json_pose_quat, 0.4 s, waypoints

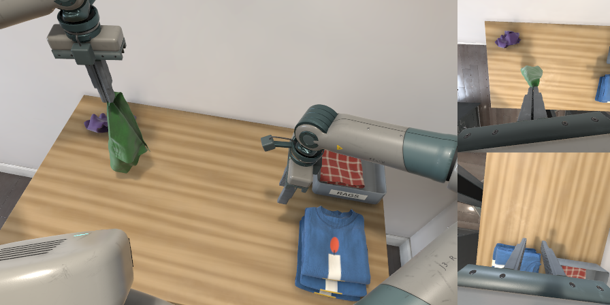R 507 -194 199, -1 9 -100, 100 8 0, 40. L 520 243 403, 0 0 -100, 25 -97 0, 2. Base. Camera 55 -149 961, 57 13 -81, 26 -97 2
{"right": {"position": [0.507, -0.194, 0.199], "rotation": [0.036, -0.677, -0.734, -0.030], "gripper": 0.040}, "left": {"position": [0.520, 0.243, 0.403], "rotation": [0.001, 0.992, 0.126, -0.001], "gripper": 0.002}, "base": [0.000, 0.000, 0.000]}

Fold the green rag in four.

{"right": {"position": [0.511, -0.140, 0.203], "rotation": [0.159, -0.661, -0.718, -0.147], "gripper": 0.048}, "left": {"gripper": 0.001}}
